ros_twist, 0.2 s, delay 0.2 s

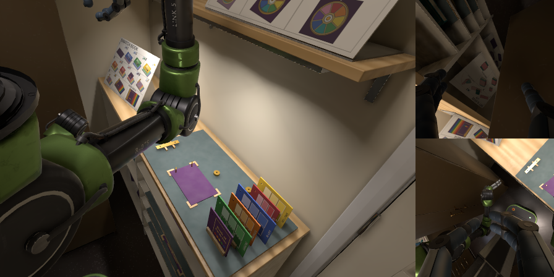R 379 54 1444, -5 54 -84, 42 -75 -51, 15, tips 0 -17 146, 12 16 147, -12 16 147. L 419 352 864, 52 13 -84, -57 79 -23, 126, tips 0 72 146, 12 -71 147, -12 -71 147. Camera 102 -426 1527, 67 42 -61, 60 -79 11

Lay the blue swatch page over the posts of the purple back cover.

right_twist: {linear: {x: 0.000, y: 0.000, z: 0.095}, angular: {x: 0.00, y: 0.00, z: 0.00}}
right_gripper: {position: 0.015}
right_thumb: {thumb_x: 0.000, thumb_y: 0.000, thumb_z: 0.000}
right_index: {index_x: 0.000, index_y: 0.000, index_z: 0.000}
right_middle: {middle_x: 0.000, middle_y: 0.000, middle_z: 0.000}
left_twist: {linear: {x: 0.001, y: 0.000, z: 0.093}, angular: {x: 0.00, y: 0.00, z: 0.00}}
left_gripper: {position: 0.126}
left_thumb: {thumb_x: 0.000, thumb_y: 0.000, thumb_z: 0.000}
left_index: {index_x: 0.000, index_y: 0.000, index_z: 0.000}
left_middle: {middle_x: 0.000, middle_y: 0.000, middle_z: 0.000}
